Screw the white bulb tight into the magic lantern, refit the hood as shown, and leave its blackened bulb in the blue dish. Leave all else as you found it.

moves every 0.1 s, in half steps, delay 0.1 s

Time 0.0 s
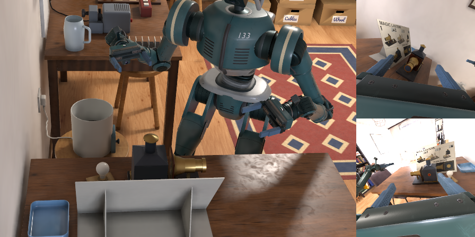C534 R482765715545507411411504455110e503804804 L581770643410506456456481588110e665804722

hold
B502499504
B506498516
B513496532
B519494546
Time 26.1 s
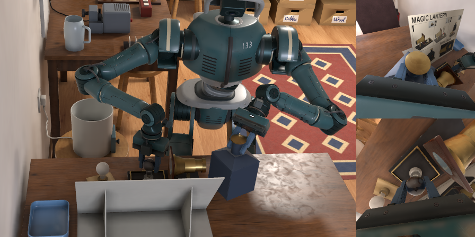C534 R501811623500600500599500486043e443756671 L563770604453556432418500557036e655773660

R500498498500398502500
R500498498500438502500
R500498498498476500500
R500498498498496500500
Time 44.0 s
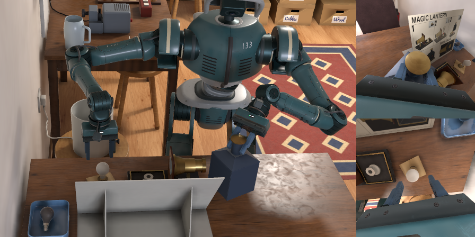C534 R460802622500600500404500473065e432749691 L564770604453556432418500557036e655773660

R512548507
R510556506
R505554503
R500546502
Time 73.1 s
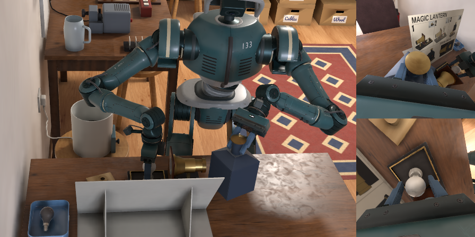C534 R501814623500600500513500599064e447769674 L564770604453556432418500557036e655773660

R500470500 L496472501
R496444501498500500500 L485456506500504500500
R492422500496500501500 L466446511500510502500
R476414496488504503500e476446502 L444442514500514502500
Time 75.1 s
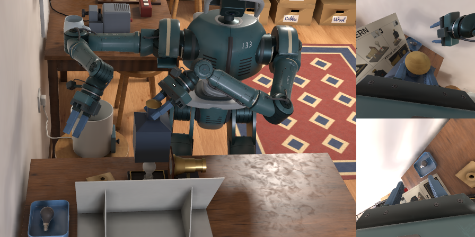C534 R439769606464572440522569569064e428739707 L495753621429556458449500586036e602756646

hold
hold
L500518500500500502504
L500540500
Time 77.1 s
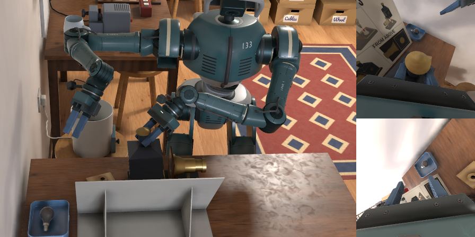C534 R439769606464572441522569569064e428739707 L489783625433559455450508586036e601770651

L516506490506498509500
L514506490507498511500
L514510490506500509500
L514514488506500507500
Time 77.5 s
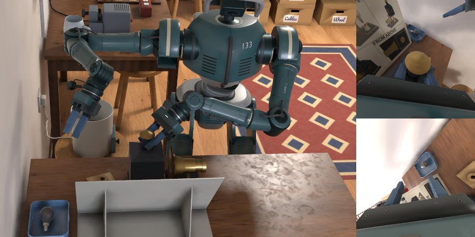C534 R439769606464572441522569569064e428739707 L492784623428555458449500586036e606773651

R498500500 L512516489505500503500
L510518491
L506518492500500494500
L506516492498498490500
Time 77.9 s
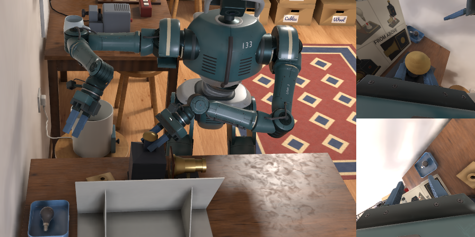C534 R439769606464572441522569569064e428739707 L494784622426554459450497587036e608775651

hold
L505514495
hold
hold
L503516495499500494539
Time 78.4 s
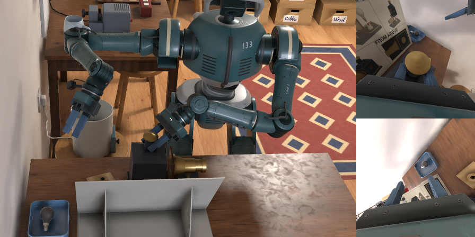C534 R439769606464572441522569569064e428739707 L494784622427554458449498586036e608774651

hold
L501506498
hold
hold
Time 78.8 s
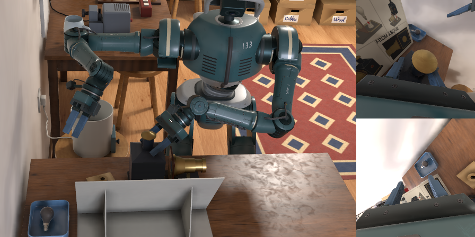C534 R439769606464572441522569569064e428739707 L495786621428555458449500586067e608774651

hold
hold
hold
L507496504
L522484513
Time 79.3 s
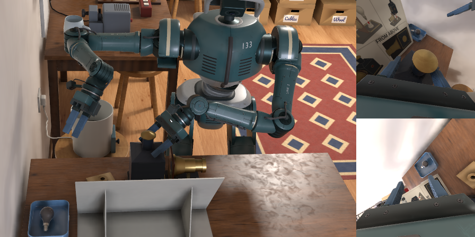C534 R439769606464572441522569569064e428739707 L495786621428556458449500586075e608774651

L541468523
L558456533
L566454539
L566456541
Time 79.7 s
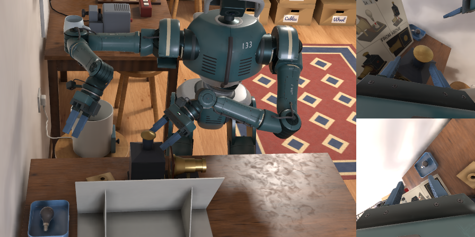C534 R439769606464572441522569569064e428739707 L505778627428556458449500586075e618773650

L559462537
L544472526
L525484516
hold
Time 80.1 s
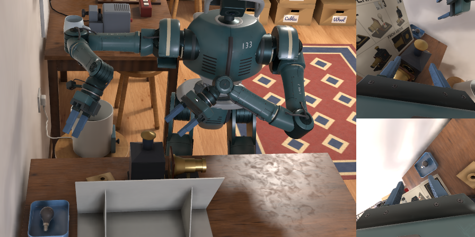C534 R439769606464572441522569569064e428739707 L517771634428556458449500586075e625772649

hold
hold
hold
hold
L484506494500500500495
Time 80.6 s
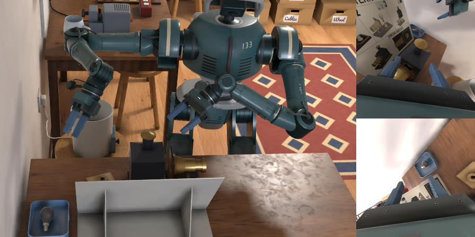C534 R439769606464572441522569569064e428739707 L517771634428556458449500586075e625772649

L466514486
L447522478500500500495
L435528473500500500495
L435532473500502500495
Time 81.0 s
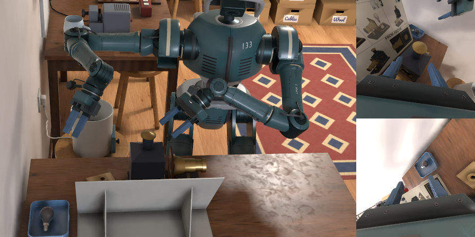C534 R439769606464572441522569569064e428739707 L506775630428556458449500586065e617773649

L444532473500500500495
L454532474
L462530479
L471524483
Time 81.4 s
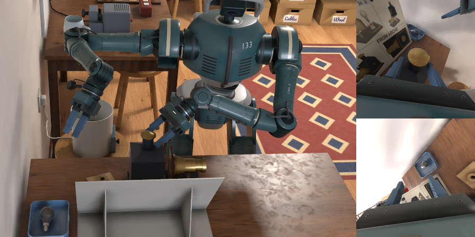C534 R439769606464572441522569569064e428739707 L495782625429556458449500586060e608773651

L481516488
L488508495
hold
hold
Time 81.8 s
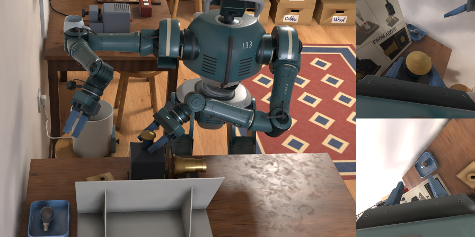C534 R439769606464572441522569569064e428739707 L492784623429556458449500586060e605774651

hold
L502500500500500500495
hold
L500500500500500500495
L500500500500500500495
hold
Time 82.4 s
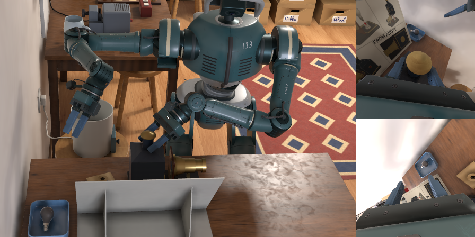C534 R439769606464572441522569569064e428739707 L493784623429556458449500586050e606774651

L500500500500500500495
hold
L500500500500500500495
hold
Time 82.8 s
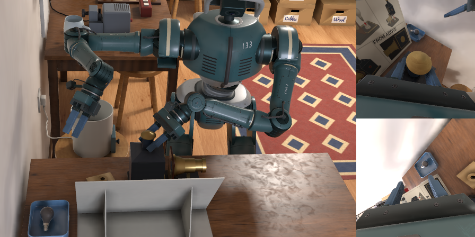C534 R439769606464572441522569569064e428739707 L493784623429556458449500586041e606774651

L500500500500500500495
hold
L500500500500500500495
hold
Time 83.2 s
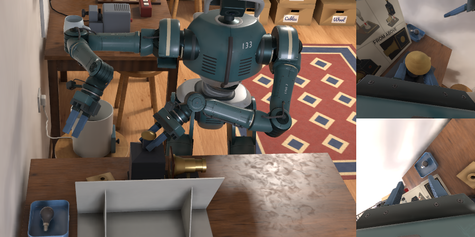C534 R439769606464572441522569569064e428739707 L493784623429556458449500586036e606774651

hold
L498492500
L498478500500500500504
L500470500498500499500
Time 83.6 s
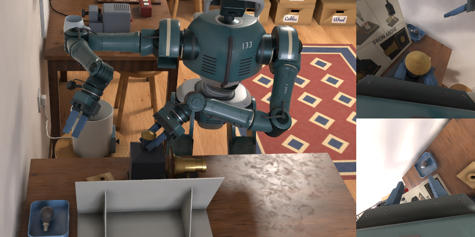C534 R438769606464572441522569569064e428739707 L493783623429556458449500586036e605773651

L500478500495500495500
L500486500494500493500
L500492500494500491500
L502494500492500492500
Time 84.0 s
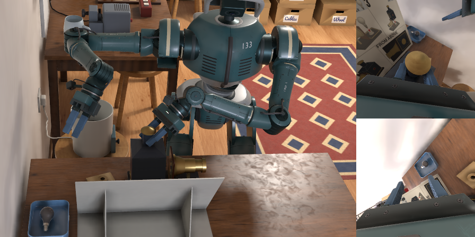C534 R438769606464572441522569569064e428739707 L493779623432558456449506586036e603769650

L502496500492498492500
L500502500494498493500
L500512500
L500518500
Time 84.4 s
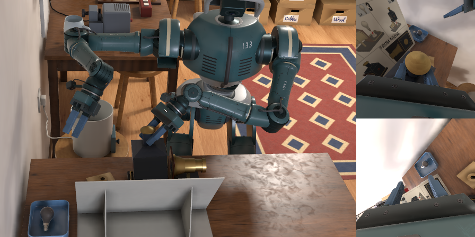C534 R438769606464572441522569569064e428739707 L493780623435559452449512585036e602768650

L502516500
L497510505
L486504512
L481500515
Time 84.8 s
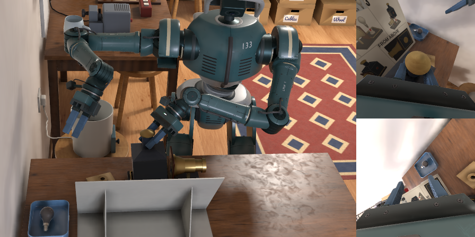C534 R439769606464572441522569569064e428739707 L491783624435559452449512585036e601770650

L484500512502500501500
L494502508506500507500
L502506501509502512500
L508508498512502514500
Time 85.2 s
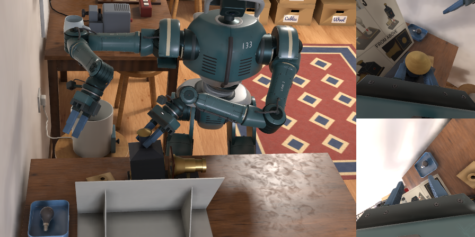C534 R439769606464572441522569569064e428739707 L491784624434558453448510585036e601771651

L509508496512502514500
L511510495512502514500
R500500500 L511512495512502514500
L510512498509502510500
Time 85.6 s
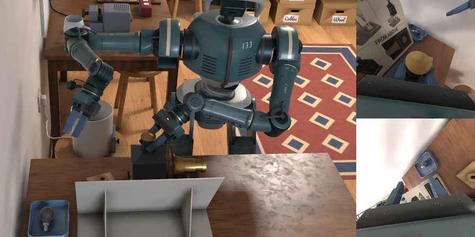C534 R439769606464572441522569569064e428739707 L494786622429555456448501585036e606775652

L506510499e512504499
L503508497504500501500e507496496
L503506497501500498500
L505506497
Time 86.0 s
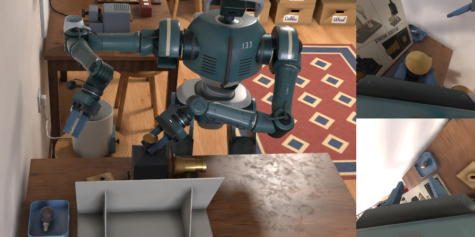C534 R438769606464572441522569569064e428739707 L494786622428555457449500586036e608774651

L503506497501500498500
hold
hold
L502506500501500498539
hold
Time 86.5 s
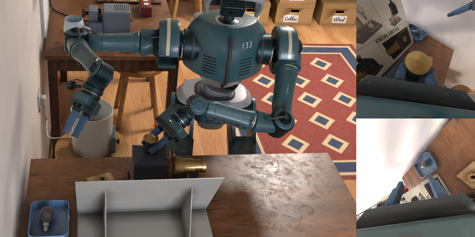C534 R439769606464572441522569569064e428739707 L495786621428555457449500586036e608774651

hold
L502502500
hold
hold
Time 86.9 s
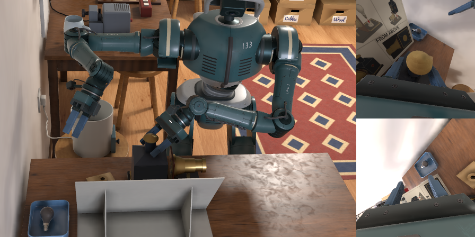C534 R439769606464572441522569569064e428739707 L495787621429556457449500586070e608774651

hold
hold
L502498501
L515488509
L529476517
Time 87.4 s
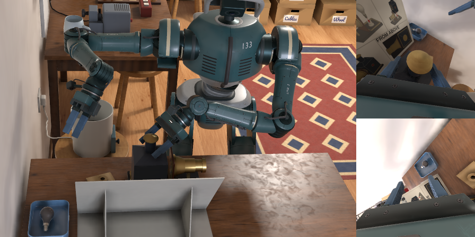C534 R439769606464572441522569569064e428739707 L496786622429556458449500586075e609774651

L549464529
L563454538
L568452541
L566458541
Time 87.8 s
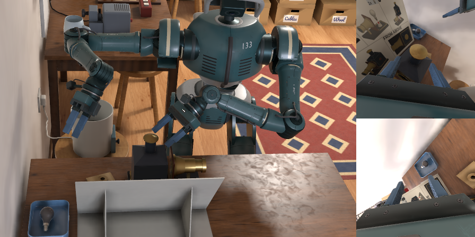C534 R439769606464572441522569569064e428739707 L509777629429556457449500586075e620773650

L551468531
L534480520
L515490511500500500500
hold
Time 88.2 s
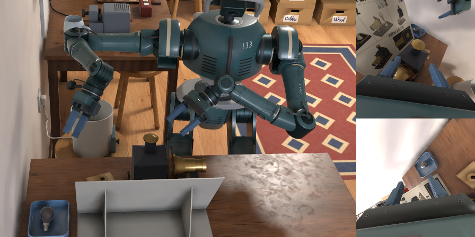C534 R439769606464572441522569569064e428739707 L517772634429556457449500586075e626772649

L500500500
hold
hold
hold
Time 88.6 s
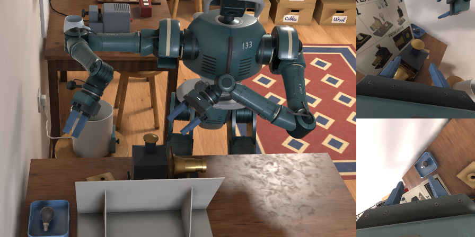C534 R439769606464572441522569569064e428739707 L517772634429556457449500586075e626772649

hold
hold
hold
hold
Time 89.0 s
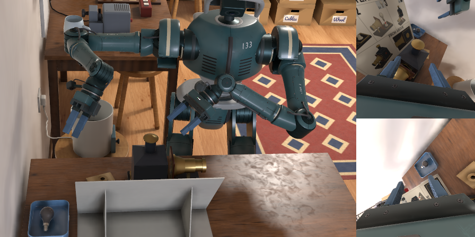C534 R439769606464572441522569569064e428739707 L517772634429556457449500586075e626772649

done
